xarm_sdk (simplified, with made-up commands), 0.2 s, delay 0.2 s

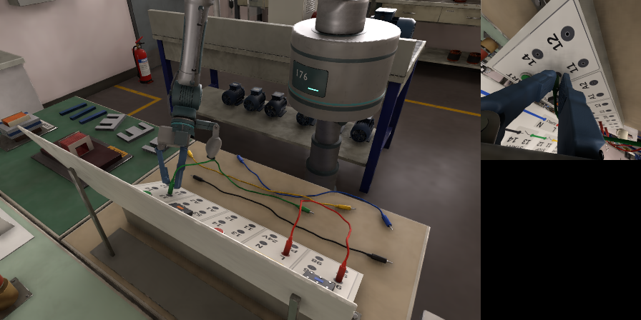R 699 24 894, 55 47 -69, -80 53 -28, 10. Camera 917 610 1418, -48 -64 -60, -78 62 -4
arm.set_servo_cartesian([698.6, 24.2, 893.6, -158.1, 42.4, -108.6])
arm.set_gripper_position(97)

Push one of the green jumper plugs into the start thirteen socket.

arm.set_servo_cartesian([704.4, 26.6, 883.6, -158.3, 41.9, -108.7])
arm.set_gripper_position(2)
